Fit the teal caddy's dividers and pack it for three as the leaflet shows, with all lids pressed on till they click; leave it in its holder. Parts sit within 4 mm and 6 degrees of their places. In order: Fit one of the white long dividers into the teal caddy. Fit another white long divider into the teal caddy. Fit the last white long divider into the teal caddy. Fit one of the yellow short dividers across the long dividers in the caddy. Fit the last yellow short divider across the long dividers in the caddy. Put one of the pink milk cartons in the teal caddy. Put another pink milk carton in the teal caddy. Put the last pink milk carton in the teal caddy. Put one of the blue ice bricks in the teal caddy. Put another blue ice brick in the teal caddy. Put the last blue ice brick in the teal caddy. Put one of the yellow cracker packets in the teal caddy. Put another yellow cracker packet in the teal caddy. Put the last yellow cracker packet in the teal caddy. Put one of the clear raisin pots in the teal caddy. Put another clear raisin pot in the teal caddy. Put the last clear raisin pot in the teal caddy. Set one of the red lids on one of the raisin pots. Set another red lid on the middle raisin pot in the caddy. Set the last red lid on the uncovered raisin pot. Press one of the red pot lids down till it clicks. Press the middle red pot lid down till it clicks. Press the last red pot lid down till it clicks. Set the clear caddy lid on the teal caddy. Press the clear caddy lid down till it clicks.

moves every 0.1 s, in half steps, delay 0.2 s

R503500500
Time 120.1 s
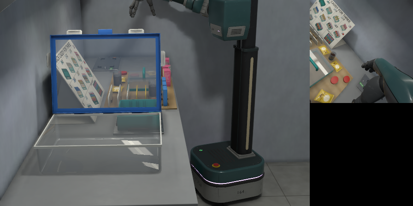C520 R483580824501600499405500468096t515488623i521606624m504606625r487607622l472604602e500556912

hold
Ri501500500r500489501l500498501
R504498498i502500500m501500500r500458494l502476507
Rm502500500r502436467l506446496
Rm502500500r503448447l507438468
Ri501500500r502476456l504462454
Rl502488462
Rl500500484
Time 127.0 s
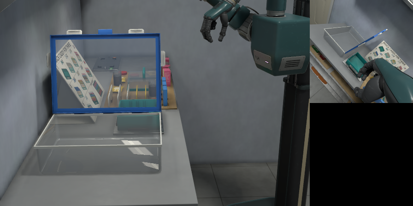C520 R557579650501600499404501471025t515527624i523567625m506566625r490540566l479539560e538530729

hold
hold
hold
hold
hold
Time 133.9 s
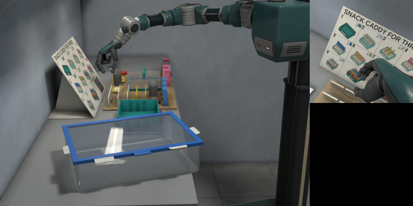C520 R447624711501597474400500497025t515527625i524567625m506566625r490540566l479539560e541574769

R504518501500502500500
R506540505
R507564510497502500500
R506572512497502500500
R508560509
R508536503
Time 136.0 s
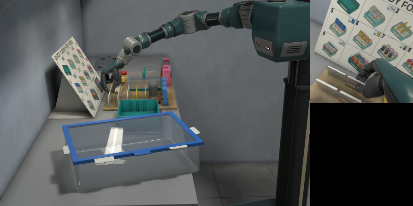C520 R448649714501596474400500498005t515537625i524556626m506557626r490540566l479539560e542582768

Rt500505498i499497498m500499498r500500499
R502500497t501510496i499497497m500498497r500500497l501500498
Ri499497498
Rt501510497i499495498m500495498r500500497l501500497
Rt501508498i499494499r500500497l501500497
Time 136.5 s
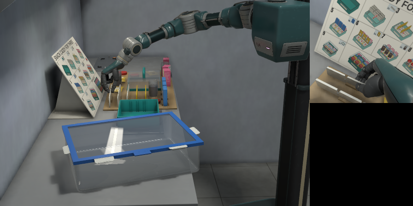C520 R448649714501596474400500498000t515539624i524554625m506555625r490540564l479539559e542583768

R503494500t501510497i498492498m500494498
R503474500t502517494i497490496m499492496r500500497l500500498e502488504
R505448496t502521492i497489496m499490496r500500497l500500498e500474507
R514422485l500500498e504474511
R523412469r500501497l500501498e506476509
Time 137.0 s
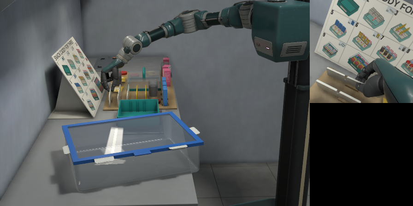C520 R448644714501596474400500498000t515539625i524553626m506554625r490540560l479539554e542580769

R536428445502500501500e499480502
R549454424e494488495
R557478413502500501500t503520492m499490495r500501499l500501499e488496489
R560488410502500501500e486500485
R561494408502500501500e479506475
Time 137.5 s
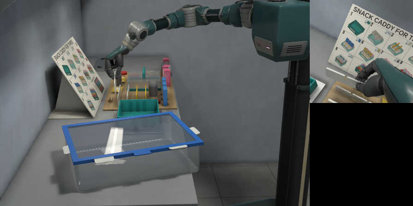C520 R456629701500597474400499498000t515539625i524553626m507554626r490541557l479540552e543576770

R559494407502500501500r499501499l500501499e475504469
R559494407502500501500
R559494407502500501500
R561496408502500501500
R560494410502500501500
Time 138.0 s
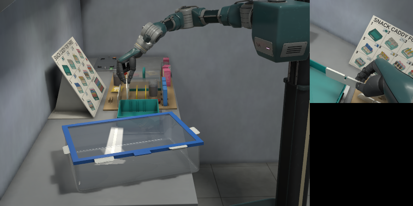C520 R472627675498597476400498499000t515539625i524553626m507553626r490542556l478542551e535577761

R560494410502500501500e466504438
R557496413502500501500e467500433
R542504437502500501500
R526514462
R512514484
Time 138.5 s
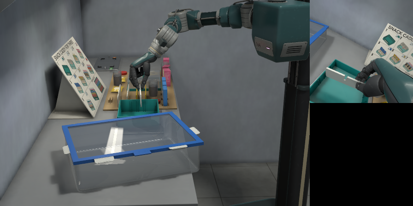C520 R485627654497597478400497499000t515539625i524553626m507553626r490542556l478542551e528578748

R506508492
R505502496
hold
hold
hold
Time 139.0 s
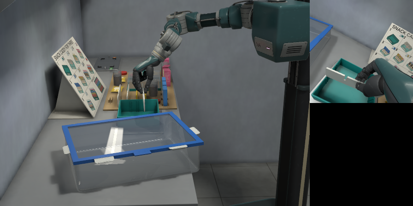C520 R488629650497597478400497499000t515539625i524553626m507553626r490542556l478542551e527580744

R503508500503504502500
R503518502502508504500
R504522501
R504522501502502501500
R504516498
R502508494t504520492m498490494r500501500
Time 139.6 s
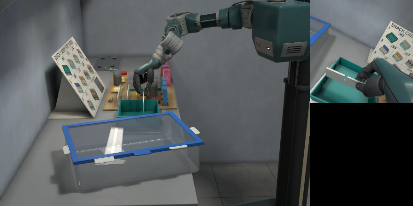C520 R488633651495598479400495503000t515539625i524553626m507553626r490542556l478542551e527582743

R502506497497500500500
R503510500496500499500
R503516502493500500500
R502522504493500500500
R503530502494500501500
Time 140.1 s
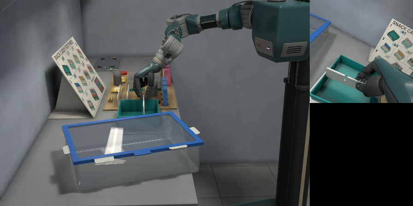C520 R488636651495597478400496503000t515539625i524553626m506553625r490543556l478542551e527584743

R503534500
R503536500e502512497
R503532500
R503522500
R503514500
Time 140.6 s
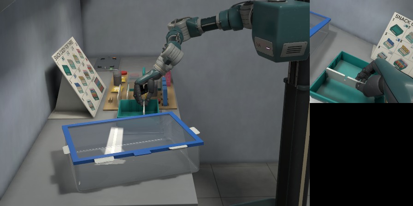C520 R488644651495596474400496503000t515539625i524553626m506553625r490543556l478542551e529588744

R501506498
hold
hold
hold
Rt502510497i499495498m500495498
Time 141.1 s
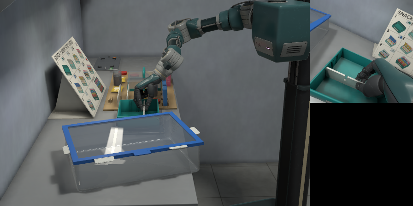C520 R488648651495596474400495503000t515539625i524553626m506553625r490543556l478542551e529590744

Rt499500500i500499500m500499500
Rt500499500i500501500m500501500
Rt500499500i499502500m500502500
R503500500t500499499i500503500m500502499
Rt500498500i500503500m500503500
Rt500494500i500507500m500506500r500499502l500499503
Rt500496500i499506499m500505500r500498506
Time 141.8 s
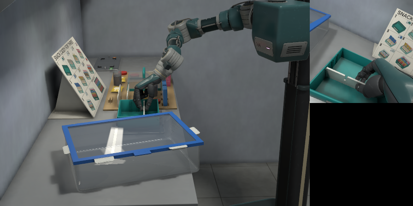C520 R488648651495596474400495503005t515536625i524556626m506556625r490543556l478542551e529590744

Rr500499505l501498506
Ri500501500l501499503
Rr500500502l500500503
Ri500499500r500500502l500500502
Rr500500502
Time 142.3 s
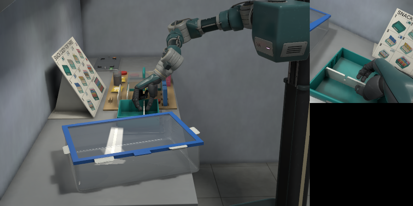C520 R488648651495596474400495503014t515533625i524561626m506561625r490541562l478540556e529590744

Rr500500502
Rr500500502l501500501
R503486500t500495500i500506500m501505500
R503466500t500494500m501506500r500499501
R492454517503500500500r500499501l500499501
R477460548507498498500m500502500
R464474573510498497500e515462551
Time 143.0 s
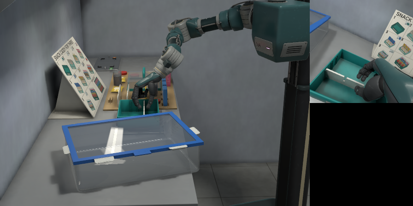C520 R488645651495596474400495503021t515529625i523565625m506565625r490541565l479540559e529588744

R457486585511498498500
R456494587511498498500
R457498588511498498500
R456498587511498498500
R454496588511498498500
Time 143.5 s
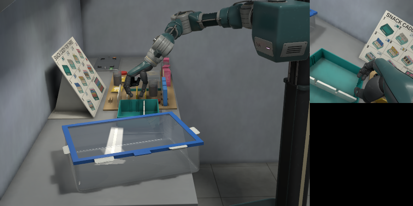C520 R478639670497598482400497501025t515527624i523566626m506567625r490540566l478539560e533581756

R454496588511500498500e521480533
R456498589511500498500e519480529
R457498588513498500500
R457498588513498500500
R464502573510498500500
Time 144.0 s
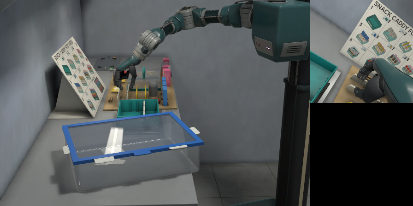C520 R465638697499600493400499500025t515527624i523566626m506567625r490540566l478539560e540576767

R478512546
R492516521503500500500
R498512509
R500504503
hold
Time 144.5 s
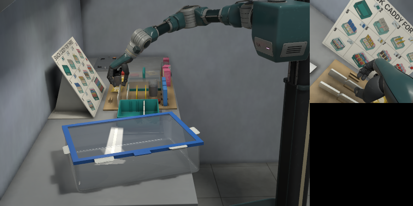C520 R458641711500600499400500498025t515527624i523566626m506567625r490540566l478539560e542576769

hold
hold
R502510497t500504500i500497500m500497500
R502522497t500506500i500494500m500495500
R502528497t500506500m500495500
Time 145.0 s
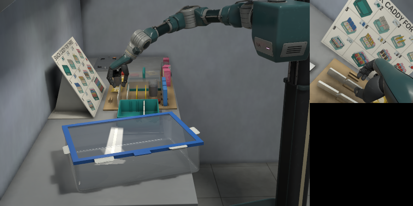C520 R458641712500600499400500498025t515527624i523566626m506567625r490540566l478539560e542576769

R503524500t500505500i500494500m500495500
R503518500t500505500i500494500m500495500
R503510500t500505500i500494500m500495500
R504504498t500505500i500494500m500494500
Rt500505500i500494500m500494500
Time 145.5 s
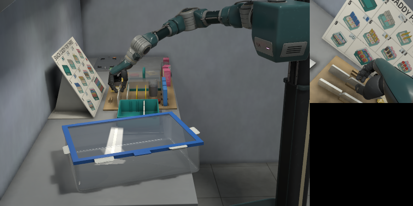C520 R458648711500600499400500498008t515535625i524557626m506559626r490540566l478539560e541579768

Rt500505500i500496500m500494500
Rt500504499i499497499m500499499
Rt501509497i499496498m499498498r500500498l501501498
Rr500500497
Rt501510497i499493498m500495498l501501497
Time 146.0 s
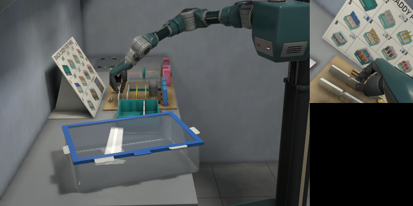C520 R458648711500600499400500498001t515538625i524554626m506554626r490540566l479539559e541579768

Ri498492498r500500497
R501494498t501511497i498491497m500494498r500500497l500500498
R501474498t502518494i497489496m499492497l500500498
R504446495502500501500t502522491i497488495m499491495r500500497l500500498e502474507
R510420480m499491495l500501498
